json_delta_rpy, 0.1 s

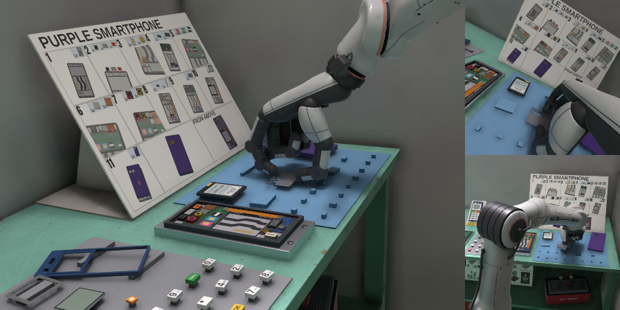R 640 -169 767, 4 13 -99, 99 -10 2, 18, tips 24 38 154, 25 93 156, 9 62 97, -14 57 87, -30 57 78. Base. Camera 281 654 1098, 47 -83 -30, -88 -47 -5

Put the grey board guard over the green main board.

{"arm": {"grip": 0.03, "middle": {"middle_x": 0.2, "middle_y": -0.1, "middle_z": -1.5}, "ring": {"ring_x": 0.1, "ring_y": -0.2, "ring_z": -1.4}, "little": {"little_x": 0.2, "little_y": 0.1, "little_z": -1.2}}}
